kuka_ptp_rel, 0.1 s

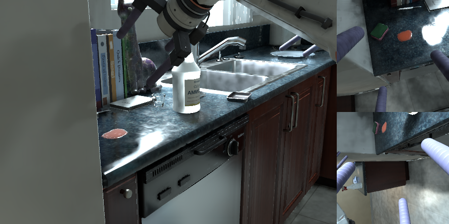R joints 135 67 57 142 70 32 54, 497 -48 230, 51 70 -50, 58 -71 -41, 116. L joints 133 97 68 116 66 70 0, 611 480 248, 77 -15 -62, -10 -99 11, 116. Torso joints 733. Camera 115 1074 349, 58 -77 -28, -80 -60 -2

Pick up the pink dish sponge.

L: PTP_REL {A1 -0.88, A2 -4.49, A3 -1.25, A4 -2.98, A5 -1.59, A6 0.11, A7 2.55}
